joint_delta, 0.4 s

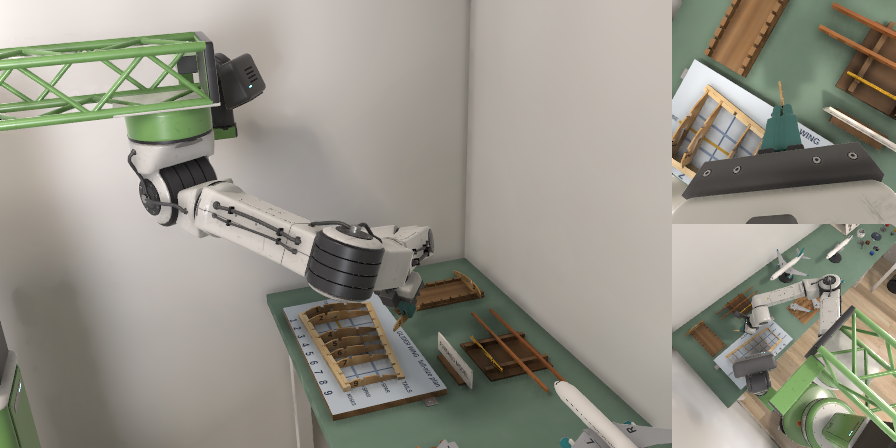R joints 62 85 -111 115 -115 44 22, 768 34 85, 38 32 -87, 65 -76 0, 2. Torso joints 440. Base. Camera 283 -1172 841, 25 89 -39, 96 -29 -5

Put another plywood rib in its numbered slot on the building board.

R669437501696281680799498 B500500500
